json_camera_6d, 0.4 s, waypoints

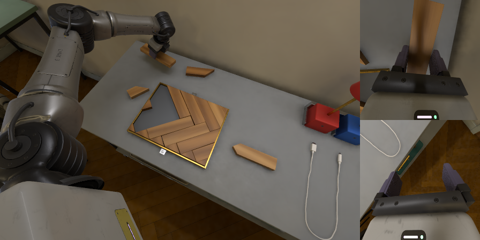R 427 430 327, 44 21 88, 42 81 -40, 94. L -117 -343 801, -31 20 93, 60 -72 36, 48. Base. Head 56 63. Camera 651, 0 -45 -89
{"right": {"position": [0.427, 0.430, 0.327], "rotation": [0.797, -0.542, -0.267, 0.420, 0.814, -0.402], "gripper": 0.094}, "left": {"position": [-0.117, -0.343, 0.801], "rotation": [-0.736, -0.669, -0.105, 0.600, -0.716, 0.357], "gripper": 0.048}, "base": [0.000, 0.000, 0.000], "head": [0.974, 1.106]}

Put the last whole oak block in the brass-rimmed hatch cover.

{"right": {"position": [0.427, 0.430, 0.327], "rotation": [0.796, -0.543, -0.267, 0.419, 0.813, -0.403], "gripper": 0.094}, "left": {"position": [-0.114, -0.269, 0.764], "rotation": [-0.370, -0.928, 0.034, 0.915, -0.358, 0.186], "gripper": 0.040}, "base": [0.000, 0.000, 0.000], "head": [0.974, 1.106]}
